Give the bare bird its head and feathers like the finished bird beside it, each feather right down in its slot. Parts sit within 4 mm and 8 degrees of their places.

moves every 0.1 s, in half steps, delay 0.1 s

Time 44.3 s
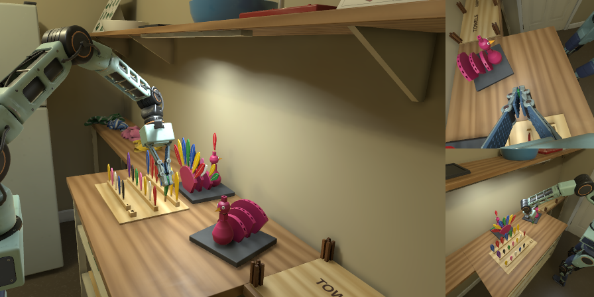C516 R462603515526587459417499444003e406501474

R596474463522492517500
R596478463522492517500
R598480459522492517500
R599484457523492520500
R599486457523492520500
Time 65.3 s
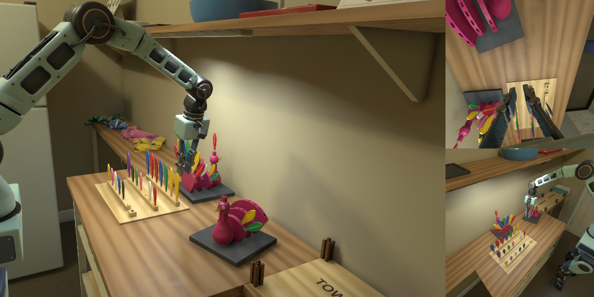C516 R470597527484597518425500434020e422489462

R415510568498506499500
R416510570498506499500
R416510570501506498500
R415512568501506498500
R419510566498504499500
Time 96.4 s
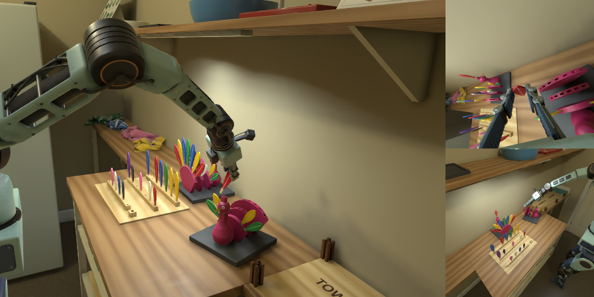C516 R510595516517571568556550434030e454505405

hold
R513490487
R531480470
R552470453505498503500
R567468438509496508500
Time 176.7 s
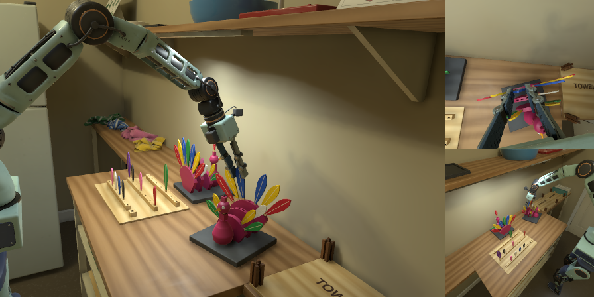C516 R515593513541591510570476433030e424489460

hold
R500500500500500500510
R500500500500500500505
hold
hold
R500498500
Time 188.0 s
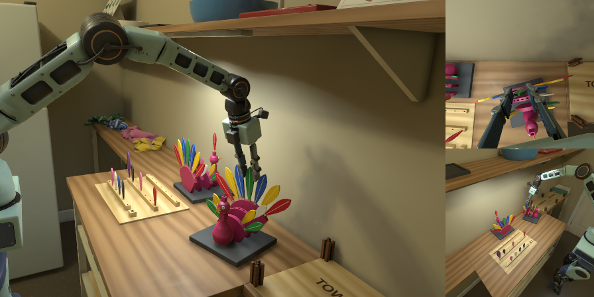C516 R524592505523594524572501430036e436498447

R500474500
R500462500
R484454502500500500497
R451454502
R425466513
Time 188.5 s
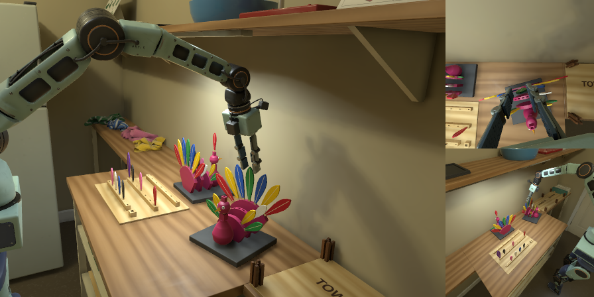C516 R523584505522594524572501430034e433494447

R409486534500502500500
R405508550
R409520555500504500500e459470519
R412522555500506500500
R411520556499504502500
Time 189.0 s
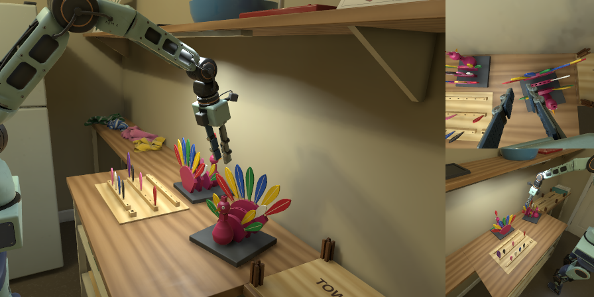C516 R500582515524594524570501429033e419482449

R410520558499504502500
R411522556500506500500
R410522558500506500500
R413520556500506500500
R413522556499506502500
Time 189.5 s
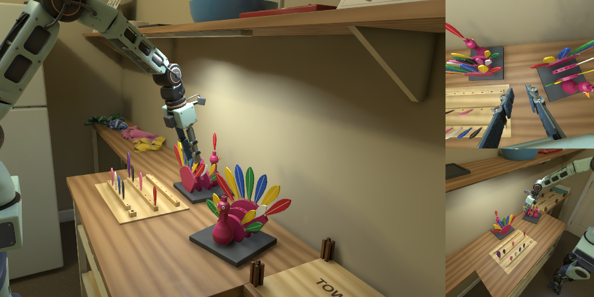C516 R473588533525594523566500425033e406476460

R408522557499506502500
R408522557500506500500
R412520557500506500500
R411522556500506500500
R412522557500508500500
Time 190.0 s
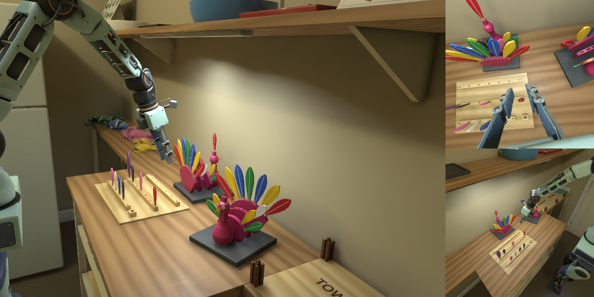C516 R451593547526594521562500421033e399476470

R411522556500506500500
R410520558500506500500
R410522558502506501500
R410522558502506501500
R410522558500506500500
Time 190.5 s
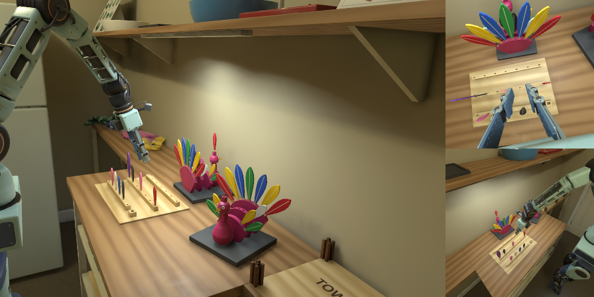C516 R427599563528594519557500418033e388480482

R411520559501506498500e467528547
R410522558500504500500e467530547
R413524556500504500500e462532547
R418526552
R434526543500502500500
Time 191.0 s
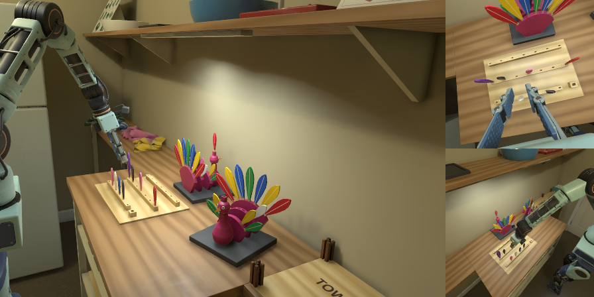C516 R401606581529594518552500415033e376490498

R454520530502502501500
R472516517
R485512509
R491506506
R495504504
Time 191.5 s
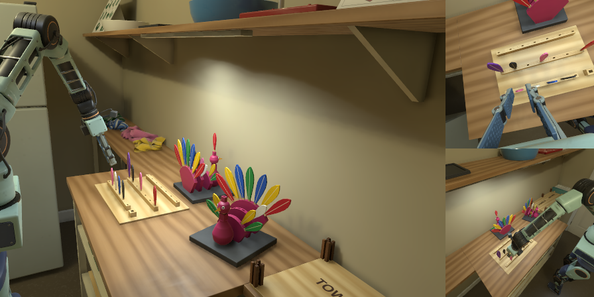C516 R392610587529594518551500414033e373494503

hold
hold
hold
hold
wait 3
R500516500
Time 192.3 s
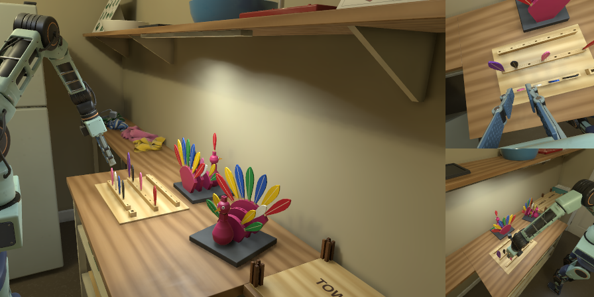C516 R391611587529594518551501414033e373494503

R499534502498500499500
R499542502
R500540500
R501530498
R500520500
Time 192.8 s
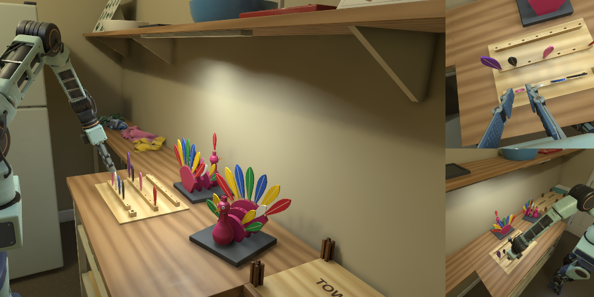C516 R391620588529594517551500414033e372498507

hold
hold
R500498500500500500467
R500500500
hold
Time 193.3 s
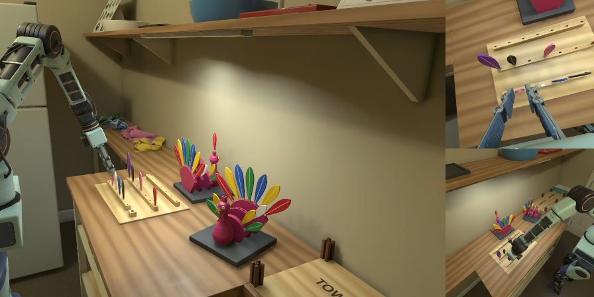C516 R391621588529594517551500414024e372500508

hold
R500500500
R500492500
R500482500
R500468500
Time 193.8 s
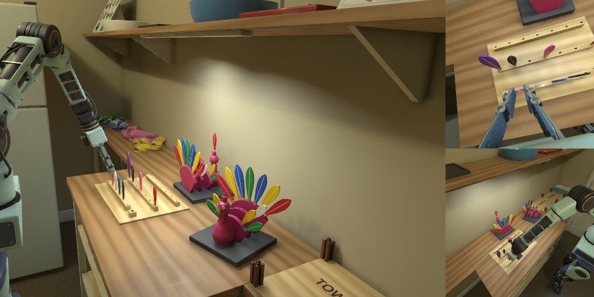C516 R391620588529594517551500414023e372499507

R503460495
R526454479
R552454460502500501500
R574462446503498502500
R581474438502496504500
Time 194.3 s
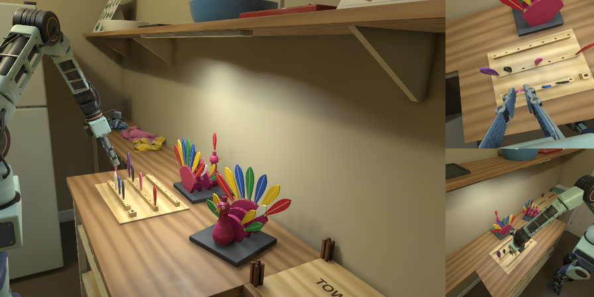C516 R401608580529594519552502415023e376489497

R587480437502496504500
R589482441503498502500
R590482442503496502500
R588482443505496503500
R590482442504496505500
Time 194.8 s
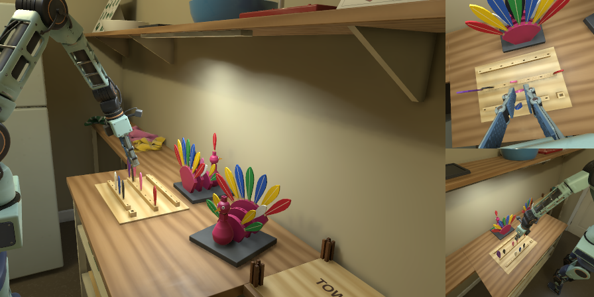C516 R424603563525594524555507417023e389480482

R592484443504494505500
R593486446507494504500
R592486448507494504500e563496436
R592484448507494504500
R595484445507494504500
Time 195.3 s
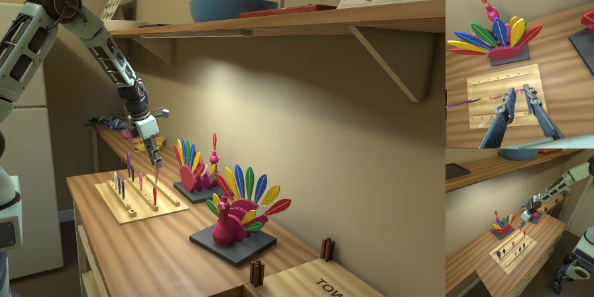C516 R446599549520593530559513420023e401477470

R595484445507494504500
R593486446507494504500
R591488445507496504500
R592488443507496504500
R590488442507494504500
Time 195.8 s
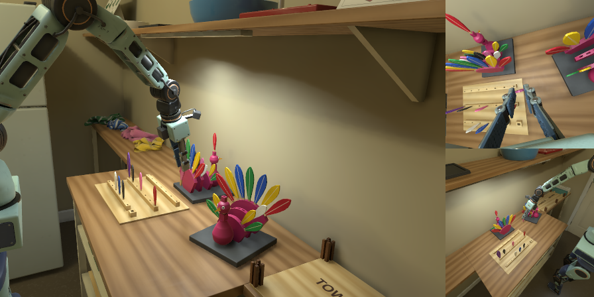C516 R472595534514592536562520424023e417480452

R590490442507494504500
R589492441507494504500
R590492439507494504500
R588494435507496504500e546548444
R587496433507496504500
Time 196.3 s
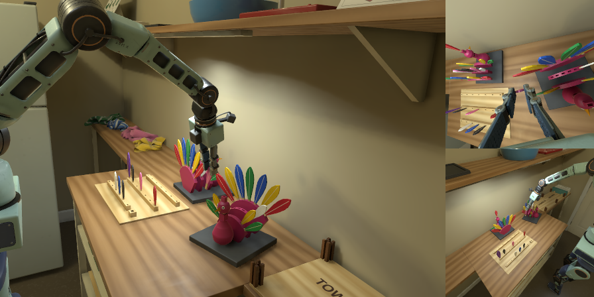C516 R496593517508590542565528429023e430490436

R585498432505496503500
R582500429506496502500
R580504428506496502500
R578506429503496502500
R567510438502498501500
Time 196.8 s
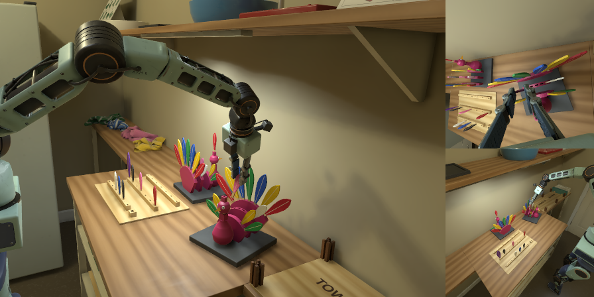C516 R518593497503588548567534434023e441504424

R551512455502498501500
R535510468
R521510483
R510510492
R505506496
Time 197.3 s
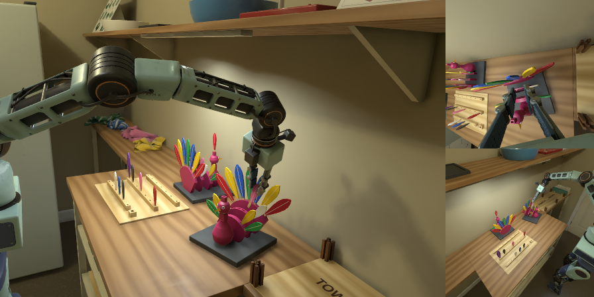C516 R528596487501587549568535435023e447516423

hold
R501502498
hold
R500500500
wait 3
R500502500
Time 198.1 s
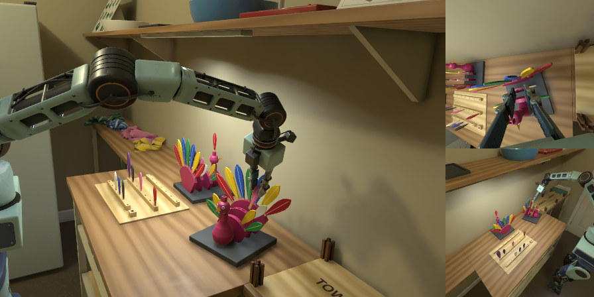C516 R529596487501588548568535435023e447516423

R499504502498502499500
R499508502
R498508503
R498510503
R496510502
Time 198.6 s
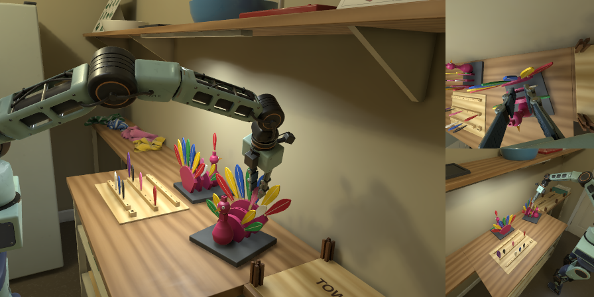C516 R529598487502588548567534434023e447516423

R496510502
R497510501
R499510502
R498510503
R498510503
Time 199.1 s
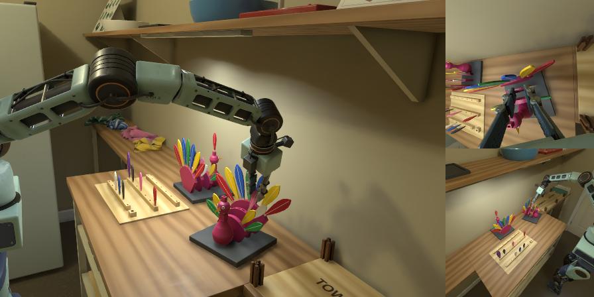C516 R528601488502588548567534434023e447516423

R498510503
R498510503
R496510502
R496510502
R498510503
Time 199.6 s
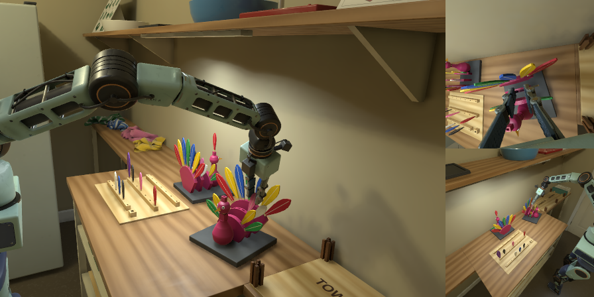C516 R527604489502588548567534434023e448517423

R498510503
R498510503
R499506502
hold
hold
R500500500
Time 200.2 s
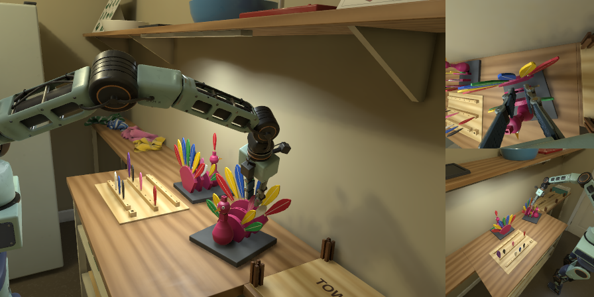C516 R527605489502588548567534434023e448518423

hold
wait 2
R500500500500500500510
R500500500500500500504
hold
hold
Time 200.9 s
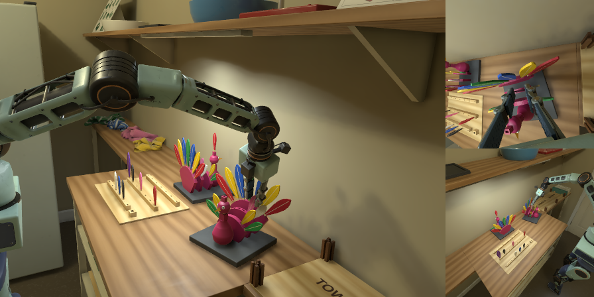C516 R527605489502588548567534434027e448518423

hold
R501496498
R502488497
R506478494
R502470494500500500506
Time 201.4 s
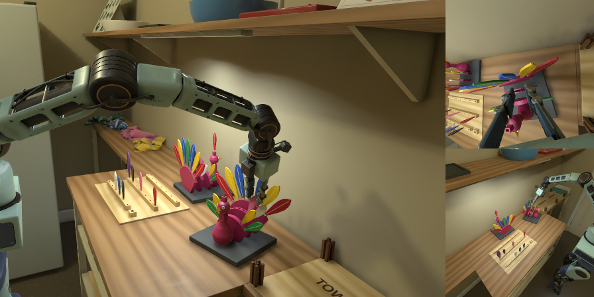C516 R527603489502588548567534434027e448517423

R483464496
R462460506
R446466527498502499500
R436472547498502496500
R426472559498502496500
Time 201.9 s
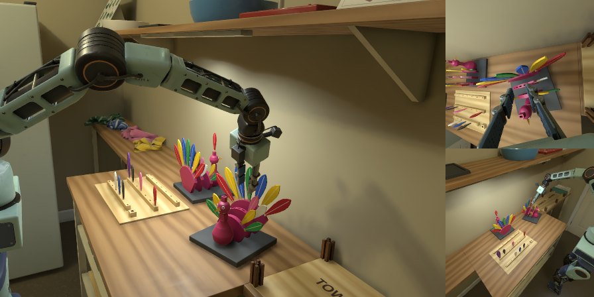C516 R517594494504588547567532433033e440504422

R421474563498504496500
R419488569498504496500
R419504573496504495500
R419512576496504495500
R420514575496506495500
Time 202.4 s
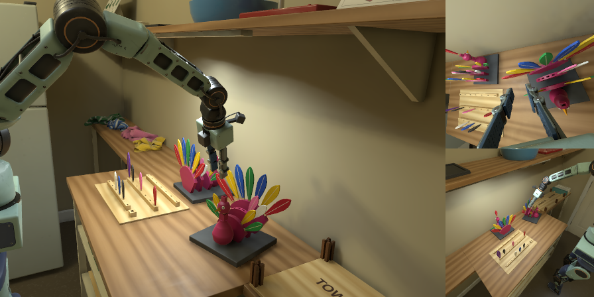C516 R498591511510589544566528430033e431491428

R421514573496506495500
R423514574496506495500
R423514574494506494500
R421514573495506492500
R419514576495506492500
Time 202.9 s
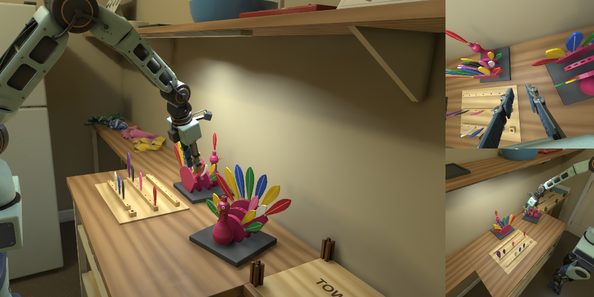C516 R477595531517590540563521425033e420482446

R420514575495506492500
R421514573495506492500
R421514573495508492500
R421514573494508494500e437504578
R420514579495506492500
